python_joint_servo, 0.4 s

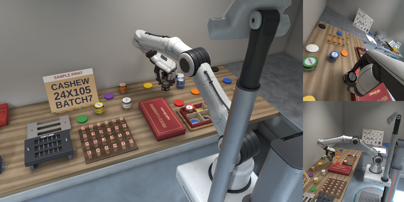R joints -12 47 57 -72 128 89, 686 19 104, 0 0 -100, -53 -85 0, 26, tips 21 34 176, 22 100 178, 9 61 99, -14 57 89, -30 56 80. Torso joints 443. Camera -435 537 914, 74 -29 -61, -35 -93 1
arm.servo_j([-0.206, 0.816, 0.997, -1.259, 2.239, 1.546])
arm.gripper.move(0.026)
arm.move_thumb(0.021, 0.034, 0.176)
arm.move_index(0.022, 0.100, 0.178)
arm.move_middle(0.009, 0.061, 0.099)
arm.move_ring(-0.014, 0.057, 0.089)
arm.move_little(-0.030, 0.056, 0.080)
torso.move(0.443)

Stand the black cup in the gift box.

arm.servo_j([-0.148, 0.573, 1.334, -1.158, 2.184, 1.723])
arm.gripper.move(0.011)
arm.move_thumb(0.022, 0.043, 0.175)
arm.move_index(0.023, 0.091, 0.176)
arm.move_middle(0.009, 0.061, 0.094)
arm.move_ring(-0.014, 0.058, 0.083)
arm.move_little(-0.030, 0.058, 0.075)
